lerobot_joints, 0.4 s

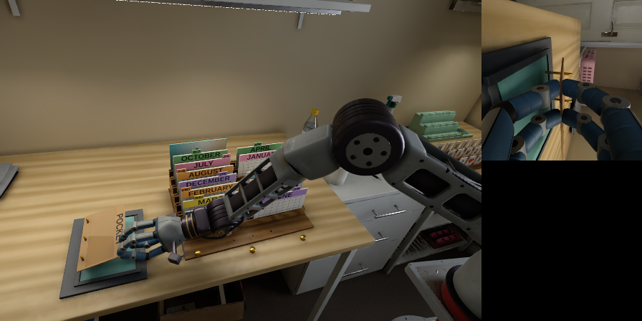R joints 24 61 85 141 46 -160, 1107 -237 872, 96 7 -28, 28 5 96, 0, tips 18 -6 145, 18 6 146, -18 5 145, -18 -7 145. Torso joints 387. Base. Camera 950 209 1458, -19 -79 -58, -98 16 10
{"j1.pos": 23.9, "j2.pos": 61.4, "j3.pos": 85.4, "j4.pos": 140.6, "j5.pos": 45.8, "j6.pos": -160.3, "grip.pos": 0, "thumb_x.pos": 18.4, "thumb_y.pos": -6.5, "thumb_z.pos": 145.3, "index_x.pos": 18.4, "index_y.pos": 5.6, "index_z.pos": 145.7, "middle_x.pos": -18.4, "middle_y.pos": 5.3, "middle_z.pos": 145.3, "ring_x.pos": -18.4, "ring_y.pos": -6.7, "ring_z.pos": 145.2, "t1.pos": 387.1, "forward.pos": 0.0, "left.pos": 0.0, "turn_left.pos": 0.0}

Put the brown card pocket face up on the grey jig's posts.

{"j1.pos": 23.9, "j2.pos": 63.9, "j3.pos": 84.3, "j4.pos": 141.4, "j5.pos": 46.9, "j6.pos": -161.5, "grip.pos": 0, "thumb_x.pos": 18.4, "thumb_y.pos": 1.6, "thumb_z.pos": 141.3, "index_x.pos": 18.4, "index_y.pos": -6.4, "index_z.pos": 140.7, "middle_x.pos": -18.4, "middle_y.pos": -6.7, "middle_z.pos": 139.3, "ring_x.pos": -18.4, "ring_y.pos": 5.3, "ring_z.pos": 140.2, "t1.pos": 387.1, "forward.pos": 0.0, "left.pos": 0.0, "turn_left.pos": 0.0}
